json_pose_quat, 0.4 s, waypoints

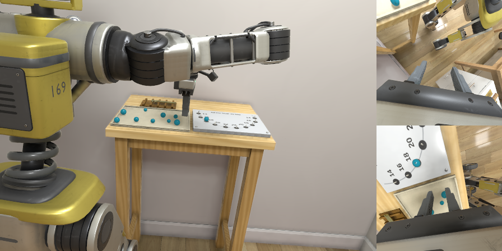R 370 -272 53, 0 -1 -100, -100 -4 0, 30. L 386 161 105, -46 -11 -88, -75 58 32, 60. Base. Camera -505 -369 358, 92 9 -38, 13 -99 9
{"right": {"position": [0.370, -0.272, 0.053], "rotation": [0.002, 0.721, -0.693, 0.005], "gripper": 0.030}, "left": {"position": [0.386, 0.161, 0.105], "rotation": [0.236, 0.452, -0.858, -0.060], "gripper": 0.060}, "base": [0.000, 0.000, 0.000]}

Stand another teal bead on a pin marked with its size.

{"right": {"position": [0.357, -0.247, 0.037], "rotation": [0.002, 0.720, -0.694, 0.002]}}
